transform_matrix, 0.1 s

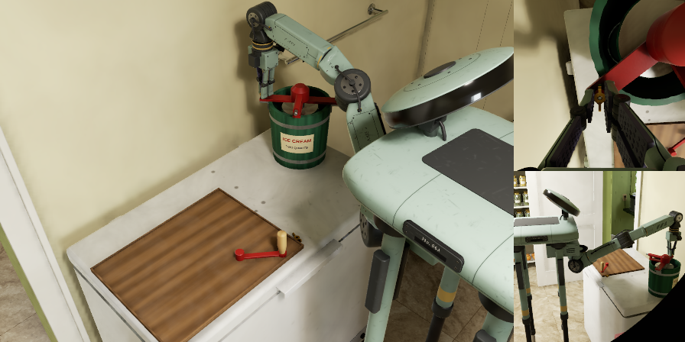R 843 -95 242, 1 0 -100, -100 -7 -1, 13. Base. Camera -339 749 1067, 65 -44 -62, -59 -81 -4
matrix: 0.067 -0.998 0.008 0.843 -0.998 -0.067 -0.002 -0.095 0.002 -0.008 -1.000 0.242; gripper: 0.013
base: 0.000 0.000 0.000

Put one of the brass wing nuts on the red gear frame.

matrix: -0.188 -0.982 -0.002 0.842 -0.982 0.188 -0.003 -0.096 0.003 0.001 -1.000 0.240; gripper: 0.049
